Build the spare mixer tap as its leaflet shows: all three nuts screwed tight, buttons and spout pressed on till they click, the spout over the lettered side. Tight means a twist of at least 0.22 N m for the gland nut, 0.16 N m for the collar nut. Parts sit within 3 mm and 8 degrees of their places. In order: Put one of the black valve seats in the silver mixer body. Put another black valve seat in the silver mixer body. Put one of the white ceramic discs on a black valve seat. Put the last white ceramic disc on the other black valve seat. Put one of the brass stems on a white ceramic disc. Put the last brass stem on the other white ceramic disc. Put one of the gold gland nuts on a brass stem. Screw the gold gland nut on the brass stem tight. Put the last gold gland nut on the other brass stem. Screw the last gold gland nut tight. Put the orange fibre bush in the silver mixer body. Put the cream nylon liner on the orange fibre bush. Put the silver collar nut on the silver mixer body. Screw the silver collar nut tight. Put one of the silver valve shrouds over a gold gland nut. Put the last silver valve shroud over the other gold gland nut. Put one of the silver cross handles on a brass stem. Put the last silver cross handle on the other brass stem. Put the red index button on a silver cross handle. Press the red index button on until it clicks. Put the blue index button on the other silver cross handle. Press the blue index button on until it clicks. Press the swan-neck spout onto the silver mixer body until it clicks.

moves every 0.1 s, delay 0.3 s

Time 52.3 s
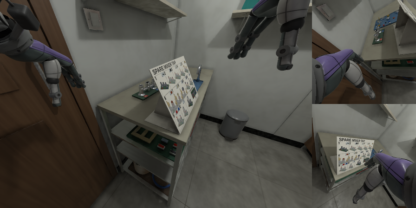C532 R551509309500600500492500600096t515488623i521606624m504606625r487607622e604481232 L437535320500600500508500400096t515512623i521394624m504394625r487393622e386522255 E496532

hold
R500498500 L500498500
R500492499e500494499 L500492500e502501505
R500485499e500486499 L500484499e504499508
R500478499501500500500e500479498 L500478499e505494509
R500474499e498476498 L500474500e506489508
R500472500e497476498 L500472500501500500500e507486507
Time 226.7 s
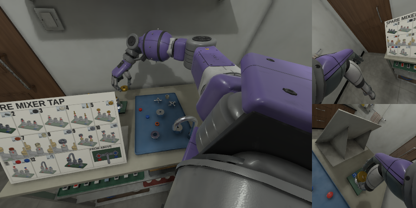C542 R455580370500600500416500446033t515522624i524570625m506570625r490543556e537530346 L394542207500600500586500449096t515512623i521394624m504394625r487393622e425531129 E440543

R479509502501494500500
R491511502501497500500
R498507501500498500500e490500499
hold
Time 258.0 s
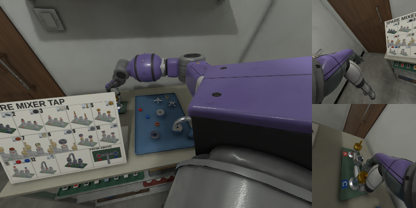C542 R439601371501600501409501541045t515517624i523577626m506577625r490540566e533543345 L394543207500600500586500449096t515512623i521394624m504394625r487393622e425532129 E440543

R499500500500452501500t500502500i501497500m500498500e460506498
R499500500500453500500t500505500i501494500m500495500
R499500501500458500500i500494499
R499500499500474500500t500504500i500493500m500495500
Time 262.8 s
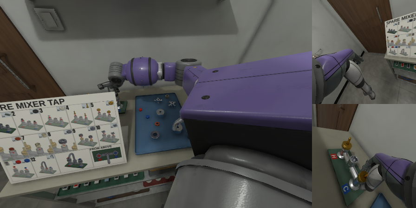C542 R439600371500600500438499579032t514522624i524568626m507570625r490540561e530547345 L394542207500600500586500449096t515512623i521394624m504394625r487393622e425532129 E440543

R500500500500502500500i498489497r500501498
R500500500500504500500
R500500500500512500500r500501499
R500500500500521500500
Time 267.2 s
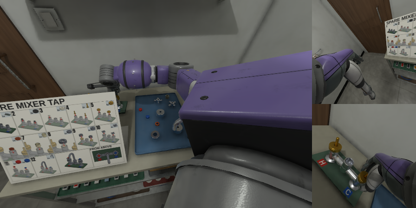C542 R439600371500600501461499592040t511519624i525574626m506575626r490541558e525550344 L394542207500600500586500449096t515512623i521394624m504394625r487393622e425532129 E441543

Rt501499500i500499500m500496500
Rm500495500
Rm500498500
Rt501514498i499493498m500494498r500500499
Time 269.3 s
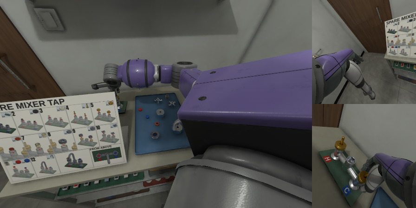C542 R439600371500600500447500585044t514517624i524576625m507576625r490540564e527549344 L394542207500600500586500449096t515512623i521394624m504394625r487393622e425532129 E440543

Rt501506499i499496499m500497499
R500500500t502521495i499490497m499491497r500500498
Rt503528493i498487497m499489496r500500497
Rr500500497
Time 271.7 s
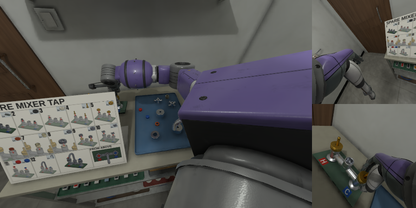C542 R439600371500600500457500590042t510518624i524573625m507577626r490541557e525550344 L394542207500600500586500449096t515512623i521394624m504394625r487393622e425532129 E441543

Rt500499500i500496500m500495500
Ri500501500
Rt501506499i499498499m500498499
Rt503522495i499491498m499493497r500500498
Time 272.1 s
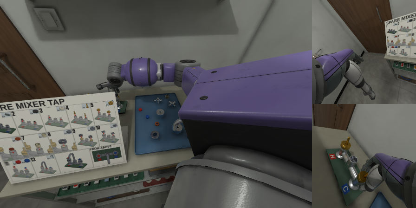C542 R439600371500600501439500579036t514520624i524570625m507571625r490540566e530548345 L394542207500600500586500449096t515512623i521394624m504394625r487393622e425532129 E440543

Rt504533490i498484496m499486495r500500497
R500500500500502500500m499486495r500500497
R500500500500513500500t504532489i498483495m500484494r500500497
R500500500500525500500t505535488i498482495m500483494r500500497
R499500500500531500500t506536486i497481494m499482493r500500497
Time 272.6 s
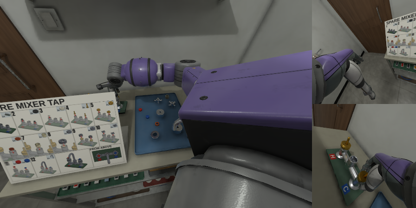C542 R439600371500600501439500579032t514523624i524569625m506570625r490540564e530548345 L394542207500600500586500449096t515512623i521394624m504394625r487393622e425532129 E440543

R500500500500530500500t509536487i497483495r500500497
R501500500500519500500t512536486r500501497
hold
Rt511535487m499479492r500501498
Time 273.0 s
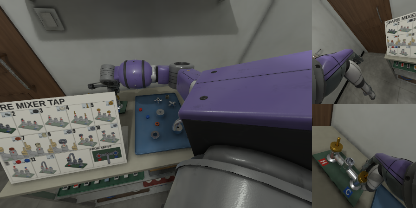C542 R438600371500600500468500595030t510524624i524567625m507571625r490540560e524550344 L394542207500600500586500449096t515512623i521394624m504394625r487393622e425532129 E440543

hold
Rt508527491i498489496m499484494r500501499
Rt503510498i499496499m499494498r500500501
Rt499500500i500501500m499500500
Rt500499500m499501500
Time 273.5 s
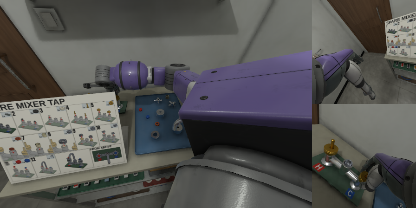C542 R438600371499600500478500598030t511524624i525566625m508572625r490542556e520551343 L394542207500600500586500449096t515512623i521394624m504394625r487393622e425532129 E440543

Rt500499500i499501500m499501500
Rt500499500i499501500m500502500
Rt500494500i499505500m500505500r500499501
Rt502491500i499510500m500507500r500499505
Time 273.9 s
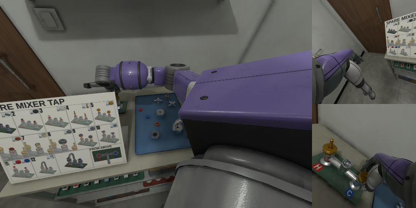C542 R439600371500600500479500598035t511521624i525569625m507574625r490542557e520551344 L394542207500600500586500449096t515512623i521394624m504394625r487393622e425532129 E440543

Rt503494500i499510500m500504500r500499506
R500500500t503498500i500504500m499500500r500500506
R500499500m500499500
R500494500i500499500r500500502
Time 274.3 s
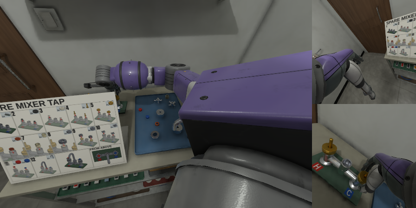C542 R439600371500600500479500598049t512515624i524577625m507580625r490540561e520551344 L394542207500600500586500449096t515512623i521394624m504394625r487393622e425532129 E440543

R500489500t501501501
R500488500
R500490500
R500493500
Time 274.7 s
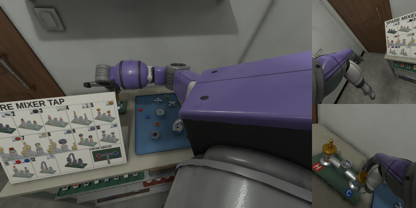C542 R439599371500600500479500598050t514514624i524579625m507579625r490540565e520551344 L394542207500600500586500449096t515512623i521394624m504394625r487393622e425532129 E440543

Re499495501
hold
hold
R500501500
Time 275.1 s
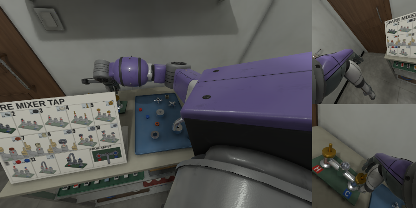C542 R439595371500600500479500598049t515515625i524579625m507579625r490540566e520550344 L394542207500600500586500449096t515512623i521394624m504394625r487393622e425532129 E440543

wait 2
Rt500497500i499504501m499495498
Rt500489501i497513502m498479487
Rt500480500i495518501m499467468
Rt500477498i494519498m500473461
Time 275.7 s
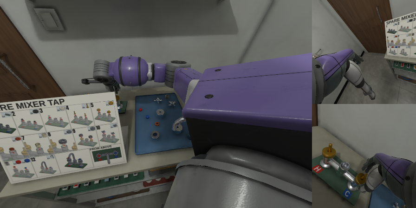C542 R439595371500600500479500598049t515515625i524579625m507579625r490540566e520549344 L394542207500600500586500449096t515512623i521394624m504394625r487393622e425532129 E440543

Ri494513496m501487469
hold
Rm501498493
Ri500503499m501500495
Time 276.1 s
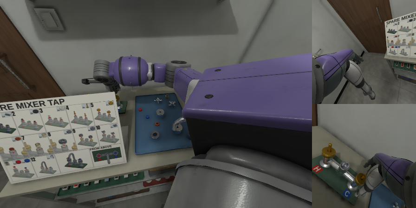C542 R439596371500600500479500598066t515492624i518601625m505544588r490540566e520549344 L394542207500600500586500449096t515512623i521394624m504394625r487393622e425532129 E440543

R500498500m500501496
R500486500
R502473499t501502501i500497501
R511469495500496500500t501507501i500491501
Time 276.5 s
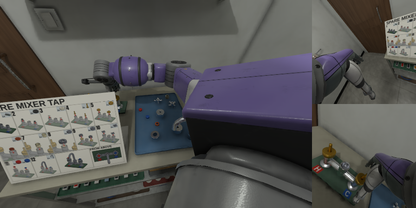C542 R439595371500600500479500598069t515488623i515603625m506542576r490540566e520549344 L394542207500600500586500449096t515512623i521394624m504394625r487393622e425532129 E440543

R520476489500491500500t500511501i500488501
R525486487500487500500t500513500i500489496
R525495487500486499500t500509500i500490490
R524501488500484499500i500489483
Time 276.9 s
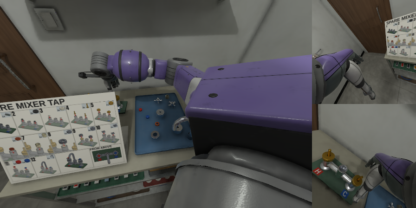C542 R442586370500600500475500597063t515492624i515596626m506543574r490540566e526545345 L394542207500600500586500449096t515512623i521394624m504394625r487393622e425532129 E441543

R524503488499481500500t500501497i501490486
R527504487499480500500t500506493i501490493
R529505485499480500500t500512484i500497498
R531506483499480500500t500511485i500495500
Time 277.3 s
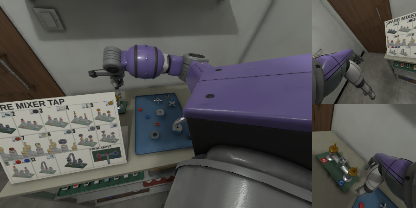C542 R450583365500600501458499591044t515504625i515581615m506543574r490540566e537543345 L394542207500600500586500449096t515512623i521394624m504394625r487393622e425532129 E440543

R533507482499480500500t501509490
R535508482500480500500t501507497i500499500
R537509482500479500500t500504498i501493498m500500499
R535510482499480500500t500499499i500499500m500500501e537479477
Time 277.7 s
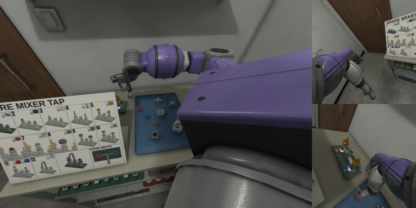C542 R462585359500600501434500575028t516516610i516573608m506543574r490540566e555537342 L394542207500600500586500449096t515512623i521394624m504394625r487393622e425532129 E440543

R533510483499480500500t500502499
R531512484499480500500m500500501
R529513486499480499500
R525514487499480499500
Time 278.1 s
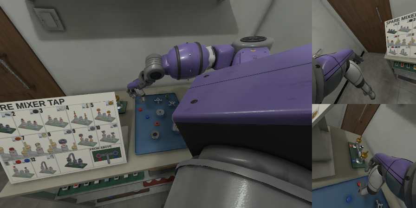C542 R477589351500600501415499553020t516521606i517568607m506543574r490540566e572527333 L394542207500600500586500449096t515512623i521394624m504394625r487393622e425532129 E440543

R524515488499480500500
R524519488500481500500
R525525488500481500500e509500492
R522532489500480500500
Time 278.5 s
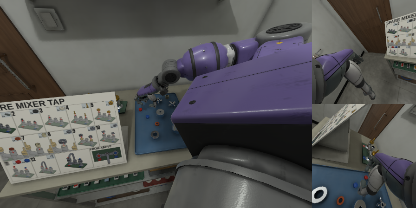C542 R489594345500600500404500527018t516523606i517570608m506543575r490540566e581520325 L394542207500600500586500449096t515512623i521394624m504394625r487393622e425532129 E440543

R516535492500481500500
R509533495500485500500
R503524499500490500500
R501513500
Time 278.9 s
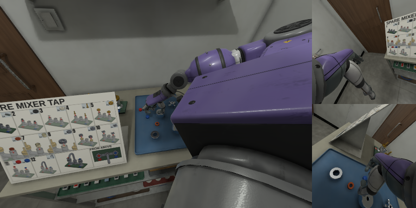C542 R498604340500600500400500500018t516523606i517570608m506543575r490540566e584519322 L394542207500600500586500449096t515512623i521394624m504394625r487393622e425532129 E441543

R500505500
hold
hold
R500500500
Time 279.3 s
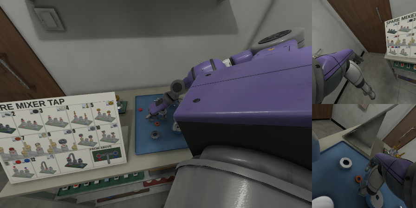C542 R501614339499600500401500484018t516523606i517570608m506543575r490540566e581524325 L394542207500600500586500449096t515512623i521394624m504394625r487393622e425532129 E440543

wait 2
R501506499
R502513498
R501515498
R500514499
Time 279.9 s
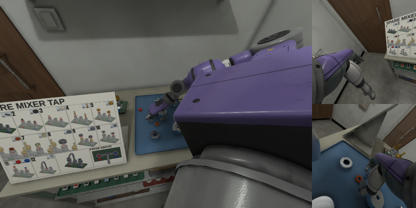C542 R501615339500600500401500484018t516523606i517570608m506543575r490540566e581524325 L394542207500600500586500449096t515512623i521394624m504394625r487393622e425532129 E440543

R500511500
R500508500
hold
R500501500
